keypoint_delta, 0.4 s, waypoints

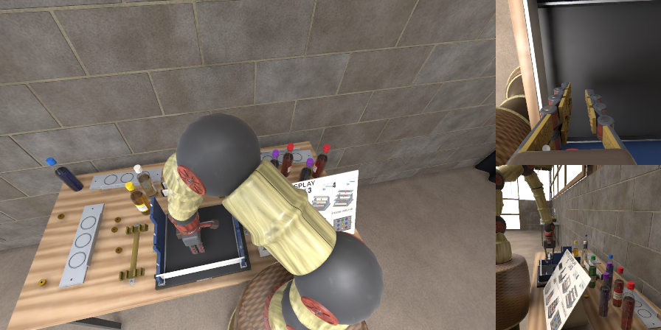R -188 868 310, 0 100 -1, -21 1 98, 22. Base. Camera 1722, 0 77 64, 100 0 0

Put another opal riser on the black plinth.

R472509640499500506501499498 B500500500
